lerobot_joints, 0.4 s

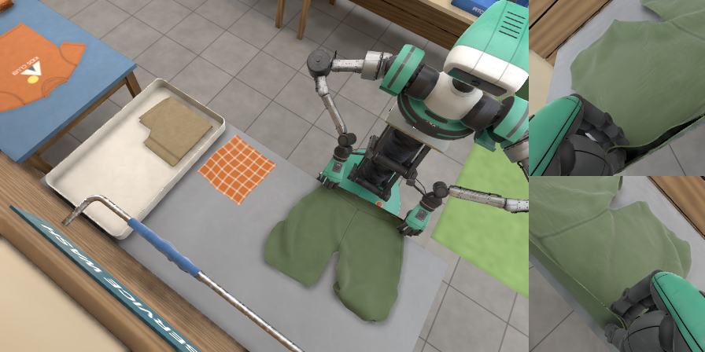R joints 58 73 -79 130 -148 52 -121, 425 -190 31, 2 1 -100, 97 26 2, 0, tips 17 45 122, 22 60 127, 4 57 125, -12 55 122, -28 57 109. L joints 83 58 -108 131 19 -70 94, 430 143 34, 11 0 -99, -99 -1 -11, 0, tips 14 -46 121, 22 -56 126, 3 -57 126, -12 -54 122, -28 -55 109. Torso joints 256. Base. Camera 1051 -213 1234, -37 -18 -91, -56 83 6
{"right_j1.pos": 58.2, "right_j2.pos": 72.7, "right_j3.pos": -79.4, "right_j4.pos": 129.6, "right_j5.pos": -148.2, "right_j6.pos": 52.2, "right_j7.pos": -121.3, "right_grip.pos": 0, "right_thumb_x.pos": 16.7, "right_thumb_y.pos": 45.1, "right_thumb_z.pos": 121.9, "right_index_x.pos": 22.1, "right_index_y.pos": 59.7, "right_index_z.pos": 126.7, "right_middle_x.pos": 3.8, "right_middle_y.pos": 56.7, "right_middle_z.pos": 125.2, "right_ring_x.pos": -12.5, "right_ring_y.pos": 55.2, "right_ring_z.pos": 121.9, "right_little_x.pos": -27.9, "right_little_y.pos": 57.1, "right_little_z.pos": 109.3, "left_j1.pos": 83.0, "left_j2.pos": 58.3, "left_j3.pos": -108.3, "left_j4.pos": 131.1, "left_j5.pos": 18.6, "left_j6.pos": -69.7, "left_j7.pos": 93.9, "left_grip.pos": 0, "left_thumb_x.pos": 13.5, "left_thumb_y.pos": -45.9, "left_thumb_z.pos": 121.5, "left_index_x.pos": 21.8, "left_index_y.pos": -56.3, "left_index_z.pos": 125.6, "left_middle_x.pos": 3.3, "left_middle_y.pos": -57.3, "left_middle_z.pos": 125.9, "left_ring_x.pos": -12.4, "left_ring_y.pos": -54.0, "left_ring_z.pos": 121.7, "left_little_x.pos": -28.0, "left_little_y.pos": -55.2, "left_little_z.pos": 109.3, "t1.pos": 255.7, "forward.pos": 0.0, "left.pos": 0.0, "turn_left.pos": 0.0}

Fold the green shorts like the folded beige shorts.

{"right_j1.pos": 58.1, "right_j2.pos": 72.9, "right_j3.pos": -79.4, "right_j4.pos": 129.6, "right_j5.pos": -148.0, "right_j6.pos": 52.1, "right_j7.pos": -121.3, "right_grip.pos": 15, "right_thumb_x.pos": 14.3, "right_thumb_y.pos": 30.6, "right_thumb_z.pos": 125.1, "right_index_x.pos": 20.7, "right_index_y.pos": 59.4, "right_index_z.pos": 125.7, "right_middle_x.pos": 4.2, "right_middle_y.pos": 60.2, "right_middle_z.pos": 125.7, "right_ring_x.pos": -12.5, "right_ring_y.pos": 60.2, "right_ring_z.pos": 121.9, "right_little_x.pos": -27.9, "right_little_y.pos": 63.1, "right_little_z.pos": 109.3, "left_j1.pos": 83.1, "left_j2.pos": 58.4, "left_j3.pos": -108.3, "left_j4.pos": 131.1, "left_j5.pos": 18.7, "left_j6.pos": -69.7, "left_j7.pos": 93.7, "left_grip.pos": 17, "left_thumb_x.pos": 15.9, "left_thumb_y.pos": -28.8, "left_thumb_z.pos": 124.8, "left_index_x.pos": 21.1, "left_index_y.pos": -60.1, "left_index_z.pos": 125.3, "left_middle_x.pos": 3.6, "left_middle_y.pos": -60.2, "left_middle_z.pos": 125.5, "left_ring_x.pos": -12.4, "left_ring_y.pos": -60.9, "left_ring_z.pos": 121.8, "left_little_x.pos": -27.2, "left_little_y.pos": -62.7, "left_little_z.pos": 109.3, "t1.pos": 255.7, "forward.pos": -0.1, "left.pos": 0.0, "turn_left.pos": 0.0}
